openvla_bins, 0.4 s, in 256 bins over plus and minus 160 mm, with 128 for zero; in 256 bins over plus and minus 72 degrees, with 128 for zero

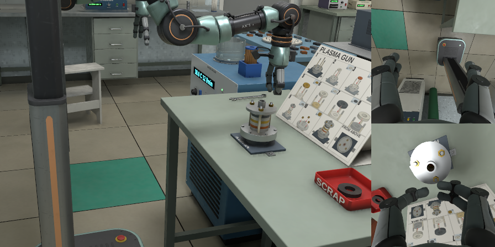R 270 -92 1305, -5 93 37, -3 -38 93, 14, tips 0 -16 129, 12 15 131, -12 15 131. L -174 -343 1725, -5 93 37, 33 36 -87, 126, tips 0 75 145, 12 -74 147, -12 -74 147. Base. Camera 554, 4 -93 -37

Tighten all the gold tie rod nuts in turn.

129 128 128 128 125 127 29 128 128 128 128 128 128 128 128 128 128 128 128 128 128 128 255 128 128 128 128 128 128 128 128 128 128 128 128
